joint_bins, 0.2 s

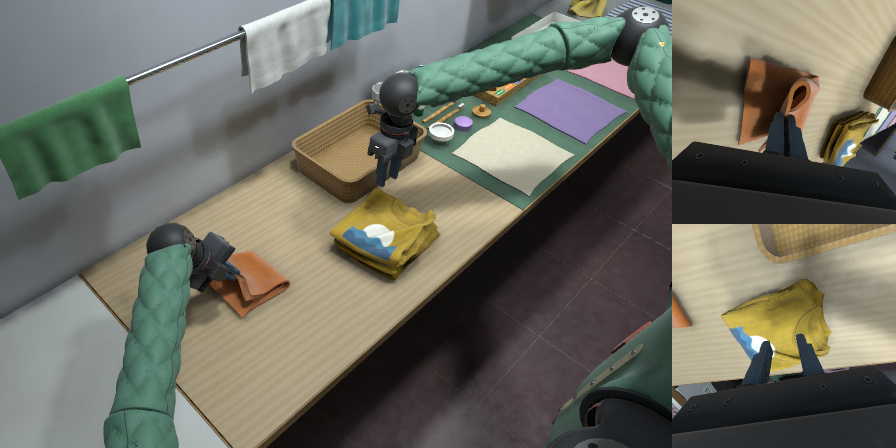R joints 107 46 -109 108 102 -75 59, 749 -179 172, -1 8 -100, 0 -100 -8, 34. L joints 71 48 -75 91 104 -69 36, 850 202 66, 0 -55 -83, -1 -83 55, 4. Torso joints 613. Base. Camera 144 620 1027, 48 -51 -71, -71 -70 2

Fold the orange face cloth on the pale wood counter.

128 128 128 128 128 128 128 80 119 132 133 124 138 133 115 0 128 128 128 128
